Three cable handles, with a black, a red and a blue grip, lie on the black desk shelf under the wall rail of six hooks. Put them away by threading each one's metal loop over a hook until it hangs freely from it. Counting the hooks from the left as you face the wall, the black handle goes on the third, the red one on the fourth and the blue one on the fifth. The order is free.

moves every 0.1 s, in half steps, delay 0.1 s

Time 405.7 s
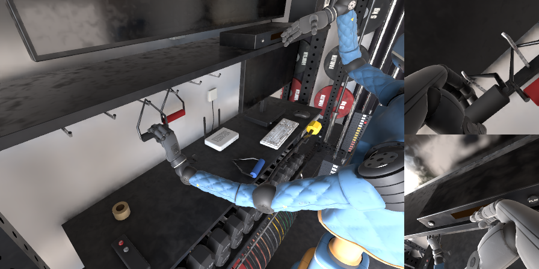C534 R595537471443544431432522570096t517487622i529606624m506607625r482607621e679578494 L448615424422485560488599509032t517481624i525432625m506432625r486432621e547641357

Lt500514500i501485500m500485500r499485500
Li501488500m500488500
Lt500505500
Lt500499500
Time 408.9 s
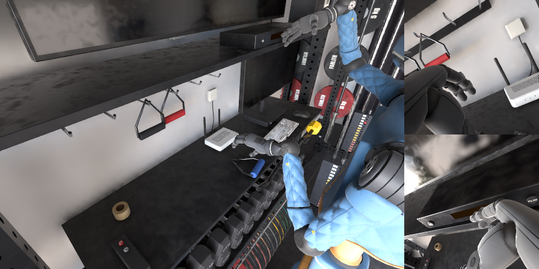C534 R595537471443544431432522570096t517487622i529606624m506607625r482607621e679578494 L545649436469584545572552454066t517495624i527412625m506412625r484412621e578667337

L576550520481504472500e467480537
L554554514481504472500e467482527
L529554507484502477500e481490515
L512544502489502484500
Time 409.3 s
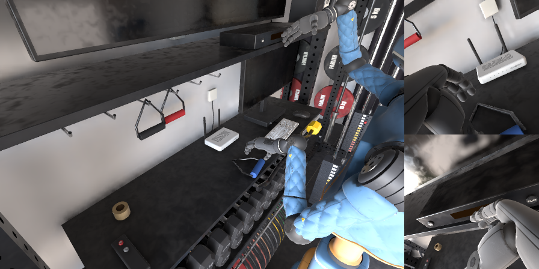C534 R595537471442544431432522570096t517487622i529606624m506607625r482607621e679578494 L560661440488594532579529446066t517495624i527412625m506412625r484412621e571663344

L504528499492502488500
L501514496
hold
L501498496
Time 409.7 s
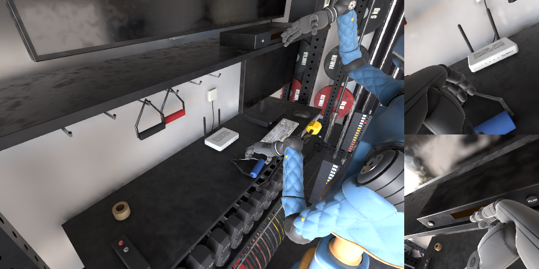C534 R595537471443544431432522570096t517487622i529606624m506607625r482607621e679578494 L562667441495596528580521444066t517495624i527412625m506412625r484412621e572663344

hold
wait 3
L496498497
hold
hold
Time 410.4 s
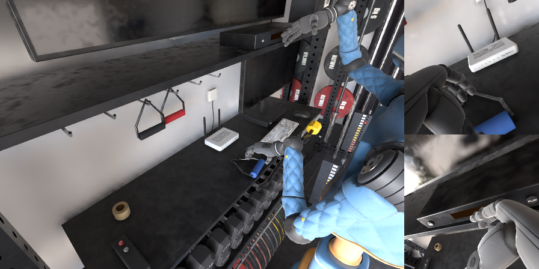C534 R595537471443544431432522570096t517487622i529606624m506607625r482607621e679578494 L562667441494596528580521444066t517495624i527412625m506412625r484412621e572663344

L501500496t500499500m500501500
L501504492t500495500i500504500m500505500r500504500
L500510488500498500500
L499522482500496500500t500495500i500504500m500505500r500504500
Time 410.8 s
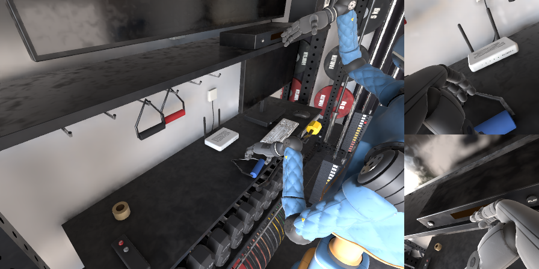C534 R595537471443544431432522570096t517487622i529606624m506607625r482607621e679578494 L561668440494596528580521444064t517493624i527413625m506414625r484412621e572663344

L500532478500496500500t500496500i500504500m500505500r500505500
L499536484t500496500i500504500m500505500r500505500
L499534494500498500500t500496500i500504500m500505500r500505500
L500530500t500496500i500505500m500505500r500505500
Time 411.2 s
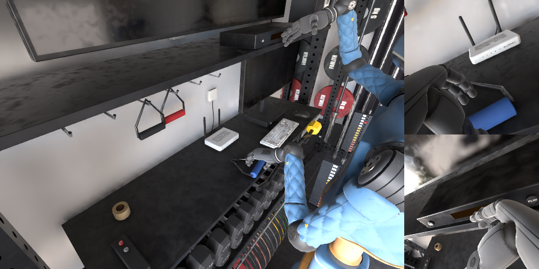C534 R595537471443544431432522570096t517487622i529606624m506607625r482607621e679578494 L561675437494596527582521446052t517488624i527418625m506420625r484418621e573665339

L500522502t500496500i500505500m500505500r500505500
L500514502t500496500i500505500m500505500r500505500
L500508500t500496500i499506500m500505500r500506500
Lt500496500i499506500m500505500r501506500
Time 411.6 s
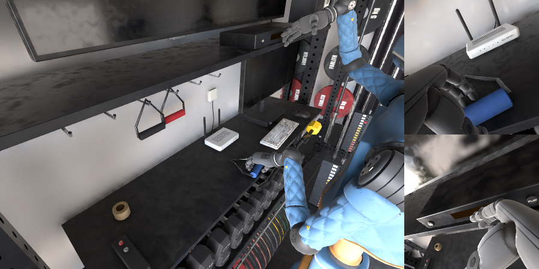C534 R595537471443544431432522570096t517487622i529606624m506607625r482607621e679578494 L561680438494596527582520447042t517483624i526424625m506426625r485424621e574666337

Lt500496500i499506500m500505500r501506500
Lt500496500i499506500m500505500r501506500
Lt500501500i499506500m500505500r501506500
Li499506500m500500499r500503500
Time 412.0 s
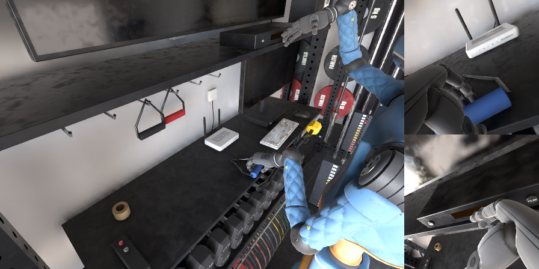C534 R595537471443544431432522570096t517487622i529606624m506607625r482607621e679578494 L561681438494596527582520447032t517481624i525431625m506432625r486432621e575666338

Li499507500r500500499
Lt500493499i500504499m500502499r500502499
Lt501479496i499510497m500507499r500503499
Lt503467490i499515493m500511497
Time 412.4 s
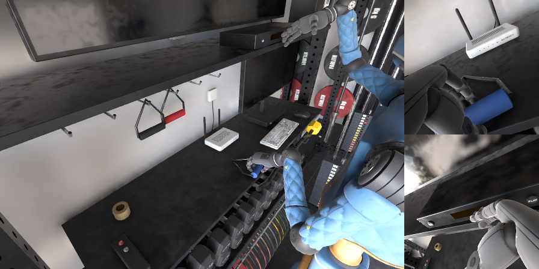C534 R595537471443544431432522570096t517487622i529606624m506607625r482607621e679578494 L561680438494596527582520447030t517482624i525436626m506433624r486434621e574665338

Lt504465488i499517493m500509497r500504499
Lt504464488i499518493m500510497
Lt504465489
L494496499
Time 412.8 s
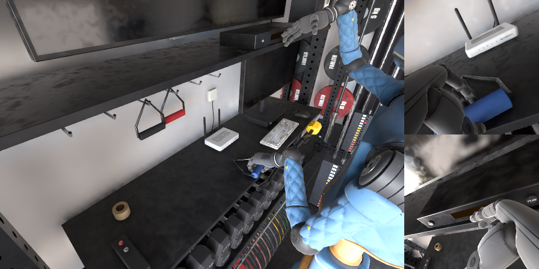C534 R595537471442544431432522570096t517487622i529606624m506607625r482607621e679578494 L561681438494596527582520447025t517478623i525437624m506437624r486436621e575666338

L496490497t504465488
L496478497504500503500e489496502
L494452497507502505500e485492505
L494432497510502510500e484492509
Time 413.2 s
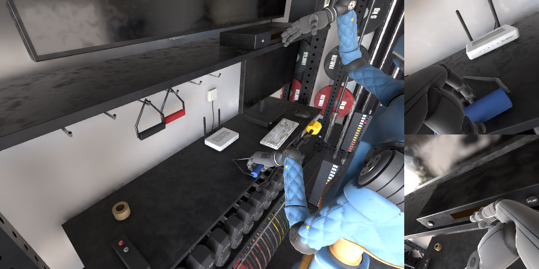C534 R595537471443544431432522570096t517487622i529606624m506607625r482607621e679578494 L561678438493596528582521447025t517478623i525437625m506437625r486436621e574665338

L488418500516502515500
L477412502519504520500
L466414506522504522500
L460422509524504525500
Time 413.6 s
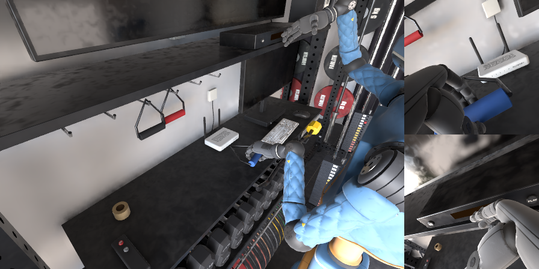C534 R595537471443544431432522570096t517487622i529606624m506607625r482607621e679578494 L556661440482590540577538448025t517478623i525437625m506437625r486436621e570664339

L460426509524506525500e461484489
L460428509526506527500e459482489
L460430507526504527500e465484490
L460430507524504527500
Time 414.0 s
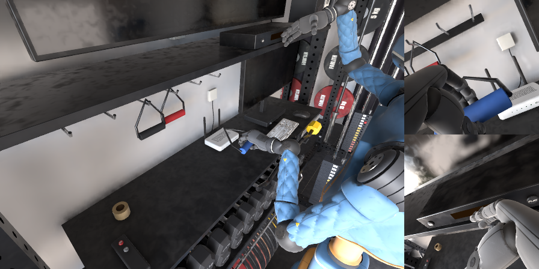C534 R595537471443544431432522570096t517487622i529606624m506607625r482607621e679578494 L546645443468576556565561455025t517478623i525437625m506437625r486436621e562660337

L460430509524504527500
L459434511524504527500t504466488m500510495r500504499
L459436511524502527500
L460436509524502527500e476484500
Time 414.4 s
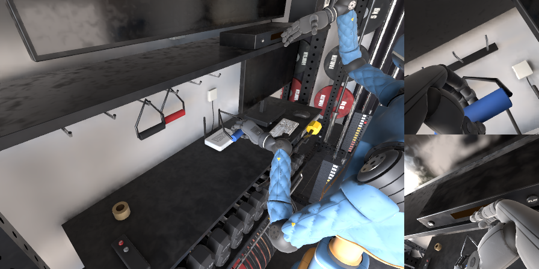C534 R595537471443544431432522570096t517487622i529606624m506607625r482607621e679578494 L537630447456557569549580465025t517478623i525437625m506437624r486436621e556657335

L458438509523502529500e476484500
L457440511523502529500e485486505
L457442515521502528500e491490515
L454444518521500528500e494490523
